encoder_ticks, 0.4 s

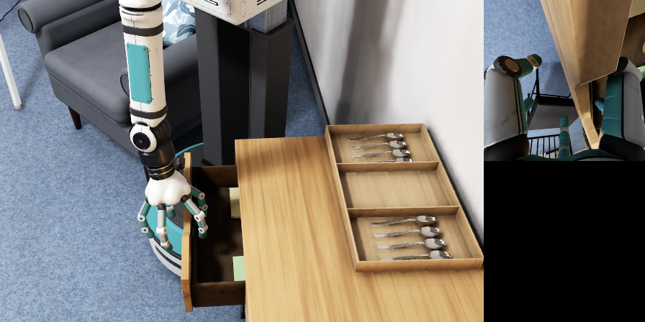R joints -30 70 100 99 13 -133, 470 303 55, 6 30 -95, 42 86 30, 120, tips 0 -68 147, 65 -21 146, 40 55 146, -40 55 146, -65 -21 146. Torso joints 772. Camera 957 931 1008, -54 -48 -69, -66 75 0
1707,2842,3187,3175,2199,539,120,0,-68,147,65,-21,146,40,55,146,-40,55,146,-65,-21,146,772

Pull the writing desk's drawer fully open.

1766,2846,3172,3153,2206,507,120,0,-68,147,65,-21,146,40,55,146,-40,55,146,-65,-21,146,772
